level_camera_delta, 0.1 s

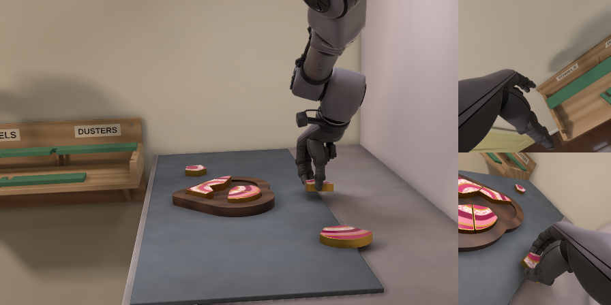R 156 359 1243, 0 100 0, -32 0 95, 32, tips 15 21 124, 22 67 125, 5 70 126, -12 42 58, -28 39 52. L -774 140 1504, 0 100 0, 6 0 -100, 96, tips 15 12 123, 26 -105 124, 5 -106 125, -16 -106 122, -40 -102 103. Camera 404, -1 23 97, 100 4 0

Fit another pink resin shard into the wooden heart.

R483480496500507500485t500508499i500498499m500494499r500499501l500499501 L500500500
